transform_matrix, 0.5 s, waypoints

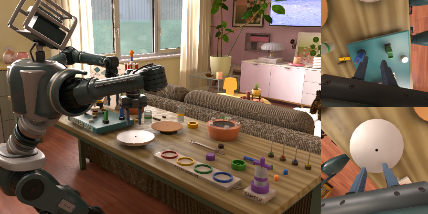R 339 -211 112, 1 0 -100, 91 -42 1, 40. L 410 47 140, 1 -1 -100, -88 47 -1, 32. Base. Camera -532 -1308 562, 66 70 -26, 73 -69 0
right matrix: 0.416 0.909 0.007 0.339 0.909 -0.416 -0.002 -0.211 0.001 0.007 -1.000 0.112; gripper: 0.040
left matrix: -0.471 -0.882 0.006 0.410 -0.882 0.471 -0.010 0.047 0.006 -0.010 -1.000 0.140; gripper: 0.032
base: 0.000 0.000 0.000

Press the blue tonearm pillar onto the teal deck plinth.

left matrix: -0.039 -0.999 0.000 0.361 -0.999 0.039 -0.008 0.049 0.008 -0.001 -1.000 0.123
